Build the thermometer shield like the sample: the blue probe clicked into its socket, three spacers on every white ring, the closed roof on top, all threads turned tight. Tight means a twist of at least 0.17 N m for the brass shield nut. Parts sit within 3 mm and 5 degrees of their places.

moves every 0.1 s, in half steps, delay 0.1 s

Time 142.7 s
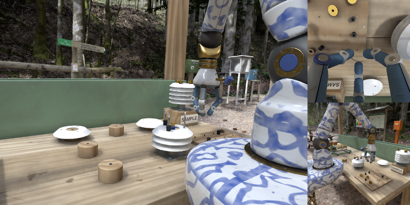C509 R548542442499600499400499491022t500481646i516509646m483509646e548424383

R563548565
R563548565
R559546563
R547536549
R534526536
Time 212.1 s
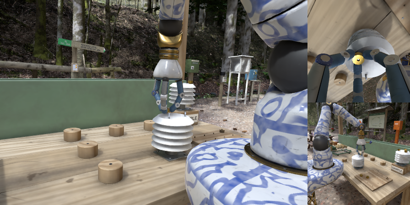C509 R511534420500600500577500436021t500482647i514510646m481508647e516429351

R498500496500412500500t500497499i503502500m498502499
R500498496500400500500
R500498498500398500500i502501500m500501500
R498500500500396500500t500498500i502500500
R500500500500396500500
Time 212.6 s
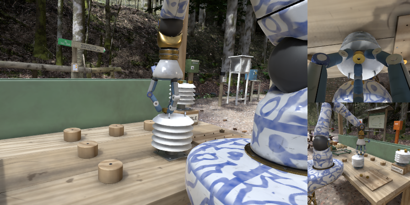C509 R511534419500600500600500506027t500479646i517512646m479510646e525424355

R500498500500396500500
R500498500500396500500i501500500
R500500500500396498500
R500500500500396498500
R500500500498396500500e512496510
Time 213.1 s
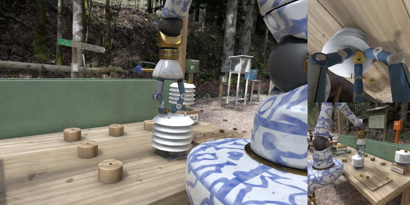C509 R511534419500600500550500587029t500478646i519511646m480511647e533421359

R500500500498396500500
R500500500500396500500
R500500500500398500500m500501500
R502500500500398500500
R500500500500396500500
